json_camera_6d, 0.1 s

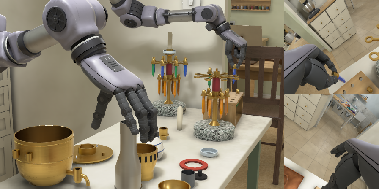R -35 61 804, -1 98 22, 88 11 -45, 96, tips 15 -12 123, 26 105 124, 5 106 125, -16 106 122, -40 102 103. L 367 -118 1738, 0 97 23, -90 -10 43, 0, tips 14 -37 124, 21 -58 125, 5 -44 66, -12 -41 58, -27 -39 53. Base. Camera 506, 1 -98 -22
{"right": {"position": [-0.035, 0.061, 0.804], "rotation": [0.466, -0.191, 0.864, 0.885, 0.109, -0.453], "gripper": 0.096, "thumb": [0.015, -0.012, 0.123], "index": [0.026, 0.105, 0.124], "middle": [0.005, 0.106, 0.125], "ring": [-0.016, 0.106, 0.122], "little": [-0.040, 0.102, 0.103]}, "left": {"position": [0.367, -0.118, 1.738], "rotation": [-0.439, 0.203, -0.875, -0.899, -0.103, 0.427], "gripper": 0.000, "thumb": [0.014, -0.037, 0.124], "index": [0.021, -0.058, 0.125], "middle": [0.005, -0.044, 0.066], "ring": [-0.012, -0.041, 0.058], "little": [-0.027, -0.039, 0.053]}, "base": [0.000, 0.000, 0.000]}

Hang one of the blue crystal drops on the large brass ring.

{"right": {"position": [-0.035, 0.061, 0.804], "rotation": [0.466, -0.190, 0.864, 0.885, 0.108, -0.453], "gripper": 0.096, "thumb": [0.015, -0.012, 0.123], "index": [0.026, 0.105, 0.124], "middle": [0.005, 0.106, 0.125], "ring": [-0.016, 0.106, 0.122], "little": [-0.040, 0.102, 0.103]}, "left": {"position": [0.360, -0.155, 1.717], "rotation": [-0.440, 0.200, -0.875, -0.898, -0.105, 0.427], "gripper": 0.000, "thumb": [0.017, -0.051, 0.120], "index": [0.020, -0.043, 0.119], "middle": [0.005, -0.044, 0.064], "ring": [-0.012, -0.042, 0.056], "little": [-0.027, -0.039, 0.052]}, "base": [0.000, 0.000, 0.000]}
